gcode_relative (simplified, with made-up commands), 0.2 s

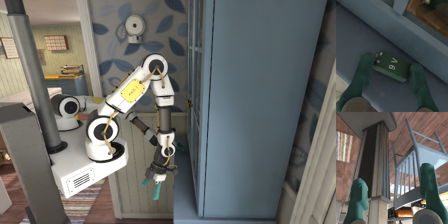R 172 -278 91, -40 14 -91, -17 -98 -7, 72. L 588 -101 34, 80 -31 -51, -36 -93 0, 48. Camera -203 -749 653, 68 65 -35, 68 -73 -3

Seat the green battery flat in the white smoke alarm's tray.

T2 G91 G1 X-6.2 Y-1.7 Z0.1 A-0.2 B-0.1 C-7.6 S38.0
